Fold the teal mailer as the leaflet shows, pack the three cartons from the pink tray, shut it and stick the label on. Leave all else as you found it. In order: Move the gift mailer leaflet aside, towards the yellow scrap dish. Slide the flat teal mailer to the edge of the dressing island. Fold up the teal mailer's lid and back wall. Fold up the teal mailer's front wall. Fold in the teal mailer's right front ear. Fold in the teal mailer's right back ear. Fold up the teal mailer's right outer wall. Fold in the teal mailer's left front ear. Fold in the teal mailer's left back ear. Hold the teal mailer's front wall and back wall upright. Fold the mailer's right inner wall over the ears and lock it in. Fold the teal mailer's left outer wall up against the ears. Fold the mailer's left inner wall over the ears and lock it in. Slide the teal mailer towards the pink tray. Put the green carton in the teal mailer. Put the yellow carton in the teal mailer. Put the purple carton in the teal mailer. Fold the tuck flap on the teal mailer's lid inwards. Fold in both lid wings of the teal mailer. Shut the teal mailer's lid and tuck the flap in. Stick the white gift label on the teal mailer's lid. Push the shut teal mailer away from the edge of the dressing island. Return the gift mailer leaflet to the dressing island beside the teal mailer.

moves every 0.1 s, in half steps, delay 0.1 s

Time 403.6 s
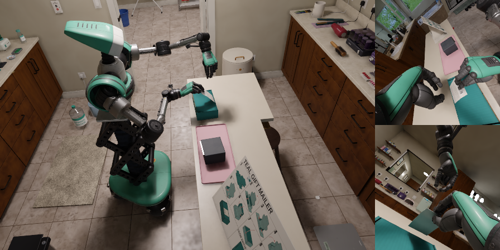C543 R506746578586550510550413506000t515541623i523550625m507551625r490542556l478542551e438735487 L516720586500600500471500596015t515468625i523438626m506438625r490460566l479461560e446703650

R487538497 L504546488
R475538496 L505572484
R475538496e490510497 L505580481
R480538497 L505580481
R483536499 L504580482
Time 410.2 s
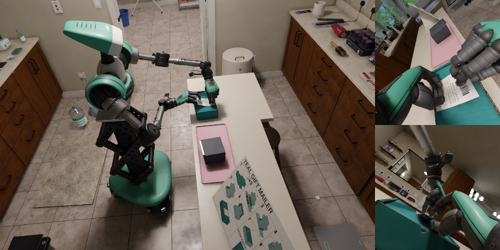C543 R497759577586550510549413506021t516529624i523565625m507565625r490540566l479539560e433740487 L518763579501600500471501596020t515472625i524437626m507436626r490460566l479461559e442721646

R498500499 Lm500500501
R491500498 Lt499500501
R483500499 Lt499499500m500501501
R476498499
R470490497 Lt499499499m500502500
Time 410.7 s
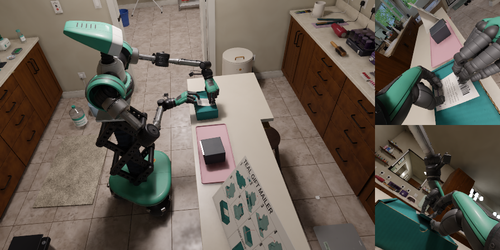C543 R494759576586550510549413506021t516529624i523565625m507565625r490540566l479539560e432741486 L518763579501600500471501596020t515472625i524438626m507436626r490460566l479461559e442721646

R468480495 Lt499498500
R478482498e501496493 Lt499497500m500503500
R493492499 Lt499496500
Lt500497499m499502500
Lt500497499
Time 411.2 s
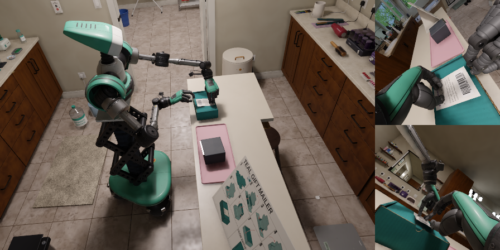C543 R488755576586550510549413506021t516529624i523565625m507565625r490540566l479539560e431741484 L517763579501600500471500596017t515470625i524438626m507438626r490460566l479461559e442721646

Ri500499500m500499500
R504500501499498512500t499504500i500495500m500495500
R506500502497496523500
R507498501494494531500t500504500i500495500m500495500 Lt500496499
R508498499494492534500t500504500i500495500m500494500
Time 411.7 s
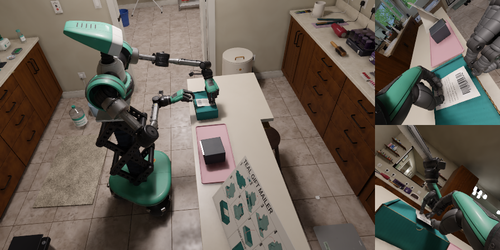C543 R489756576579561511560421509012t515533624i524560626m507560625r490540566l479539560e431739483 L517763579501600500471500596017t515470624i523438626m506439625r490460566l479461559e442721646

R513498500494492534500t500504500i500495500e512474484 Li500501499m501499500
R517500501494492534500t500504500i500494500m499494500e516474489 Lt500495499
R538500504496494525500t500504500i500494500m499494500e520476498
R562504508498496516500t500504500i500495500
R578512510499498507500t500504500 Li500499501
